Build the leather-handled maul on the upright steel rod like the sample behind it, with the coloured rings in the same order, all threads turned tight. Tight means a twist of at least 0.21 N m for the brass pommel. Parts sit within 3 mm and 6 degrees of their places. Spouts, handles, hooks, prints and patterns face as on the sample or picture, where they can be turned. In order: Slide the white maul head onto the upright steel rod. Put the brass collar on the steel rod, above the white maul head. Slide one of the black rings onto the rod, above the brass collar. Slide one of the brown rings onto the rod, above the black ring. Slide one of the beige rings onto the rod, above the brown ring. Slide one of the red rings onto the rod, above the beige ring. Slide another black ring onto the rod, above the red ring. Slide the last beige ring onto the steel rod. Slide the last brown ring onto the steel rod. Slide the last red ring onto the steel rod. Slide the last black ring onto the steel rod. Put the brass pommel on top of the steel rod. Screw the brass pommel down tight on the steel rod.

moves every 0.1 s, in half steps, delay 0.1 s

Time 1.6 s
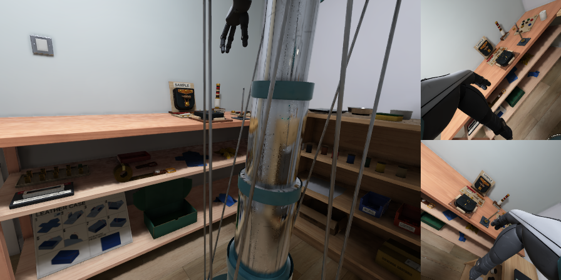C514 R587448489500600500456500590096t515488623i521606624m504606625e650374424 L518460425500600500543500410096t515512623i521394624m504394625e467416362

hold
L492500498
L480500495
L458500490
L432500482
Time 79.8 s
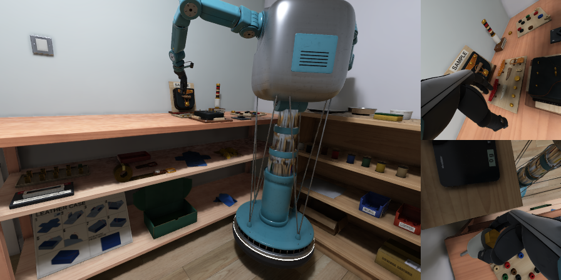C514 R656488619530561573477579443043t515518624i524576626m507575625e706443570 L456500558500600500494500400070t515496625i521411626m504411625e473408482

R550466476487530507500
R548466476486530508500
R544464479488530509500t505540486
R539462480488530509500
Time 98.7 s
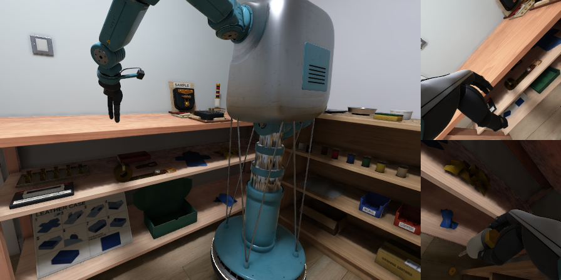C514 R601610565500600500472500596043t515518624i525575626m507575626e631510496 L416524420500600500552500414070t515496625i521411626m504411625e475432367

R500540500t506541485i496476493m499480492e498538499 L500542500e503544504
R498538499e500538500 L500542500e503542504
R498538499e498538499 L500542500e504544505
R501538498e498538499 L499540497e504542505
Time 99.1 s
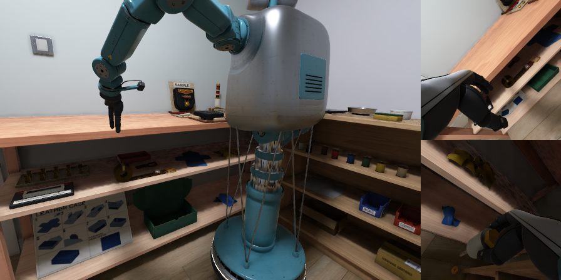C514 R601619565500600499472501596043t517517624i524575625m507574625e631519496 L416533420500600499552499414070t515496625i521411626m504411625e475442368

R500536500e500538500 L499540497e504542505
R500538500e499538502 L500542500e504544505
R501540498e497538501 L500542500e504544505
R500538500e497538501 L500540500e504542505
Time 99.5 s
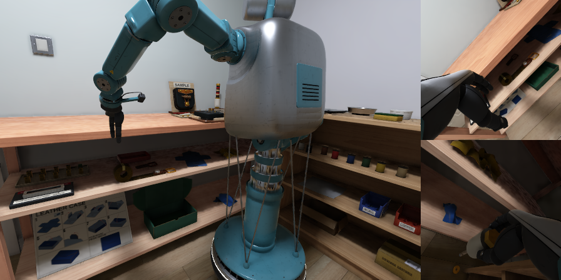C514 R602628565500600499472501596043t517517624i524575625m506574625e630527496 L416543420500600499552499414070t515496625i521411626m504411625e476451369

R500536500t503541486m499481494e500536500 L500540500e503542506
R500536500e500536500 L500540500e503542506
R500538500e500536500 L500540500e506542506
R500538500e500538500 L500538500e506542506
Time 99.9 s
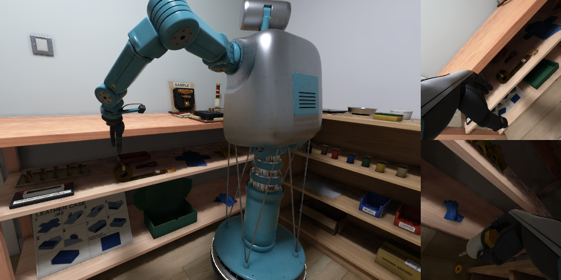C514 R602637565501600499472501596043t517517624i523575625m506574625e629536497 L416551420500600499552499414070t515496625i521411626m504411625e477460370

R500540500t502541486i498477494m500481493e497538501 L500542500e505546507
R501538498e497536501 L500542500e505544507
R500536500e497534501 L500540500e505542507
R500536500e499534502 L500538500e505542507
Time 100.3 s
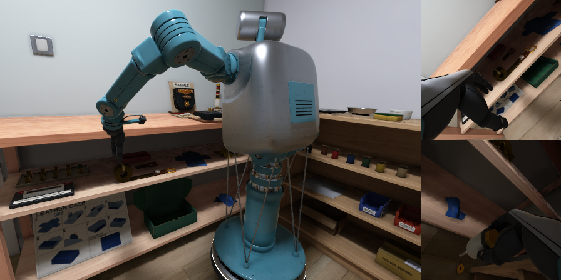C514 R602646565500600499472501596043t516517624i524575625m506574625e629544497 L416560420500600499552499414070t515496625i521411626m504411625e478470372

R500538500e496536503 L500542500e505544507
R500536500e497536501 L498540499e505544507
R500538500e496536503 L498540499e507544508
R500536500e499534502 L501538498e507542508
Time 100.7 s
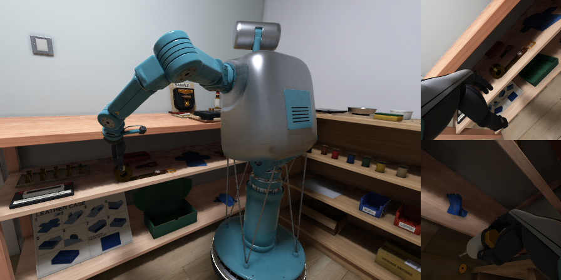C514 R602654565500600499472501596043t516517624i524575625m506574625e628552498 L416569420500600499552499414070t515496625i521411626m504411625e479479374

R500536500t502541486e499534502 L500540500e507542508
R500538500e497534501 L500540500e506544510
R500540500e495536504 L500542500e506546510
R500536500e496534503 L500540500e506546510
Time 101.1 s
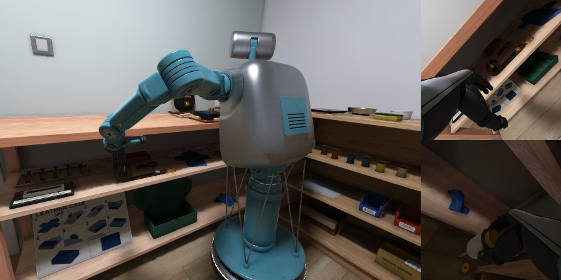C514 R602663565501600499472501596043t515517624i524575625m506574625e627560498 L416578420500600499552499414070t515496625i521411626m504411625e481489376

R500536500e496534503 L501540498e508546511
R499538502e495536504 L501542498e508546511
R499540502e495536504 L500542500e508548511
R499538502e495536504 L500542500e508548511
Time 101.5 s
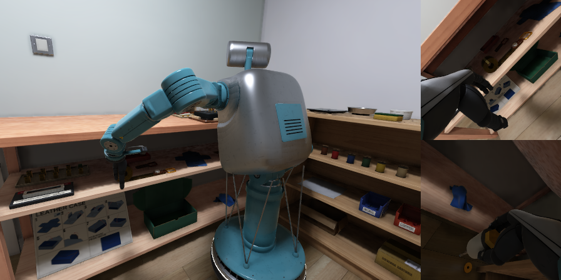C514 R602672565500600499472501596043t515517624i524575625m506574625e626567499 L416587420500600499551499414070t515496625i521411626m504411625e482499378

R500538500e496534503 L498540499e508548511
R500534500e496532503 L500538500e509546512
R499528502e498530499 L500532500e509542512
R499522502e501526498 L500526500e511536513
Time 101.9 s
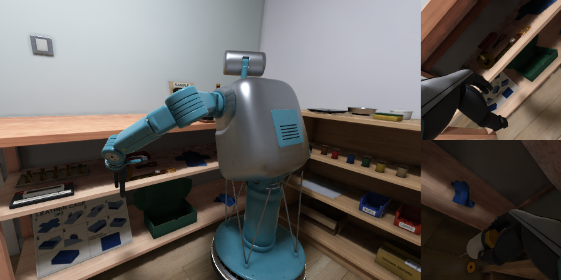C514 R602680565500600499472501596043t515517624i524575625m506574625e625575501 L416595420500600499552499414070t515496625i521411626m504411625e484509380

R500518500502500501500e501518498 L500518500502500501500e508530509
R499510502e499512502 L500512500e507520504
Le502512501
hold
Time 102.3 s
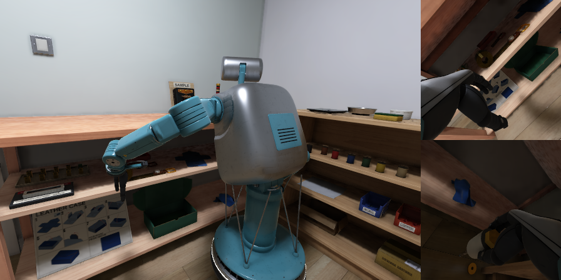C514 R601684566500600500472500596043t515517624i524575625m506574625e625580501 L416598420500600500552500414070t515496625i521411626m504411625e486515382

hold
R504502500
R511506501501498498500
R519512504503494495500
